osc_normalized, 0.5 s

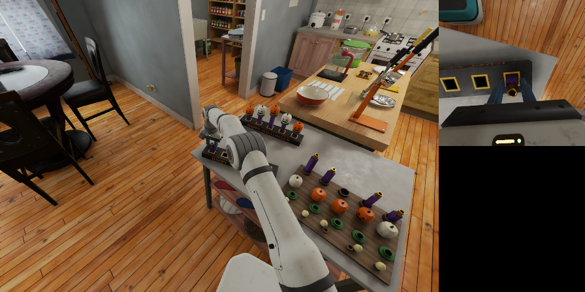R 575 536 67, -1 0 -100, -7 100 0, 34. Base. Camera -4 188 745, 63 33 -71, 46 -89 0

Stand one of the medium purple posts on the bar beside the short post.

[0.040, -0.288, 0.359, 0.000, 0.000, 0.000, 0.30, 0.000, 0.000, 0.000]
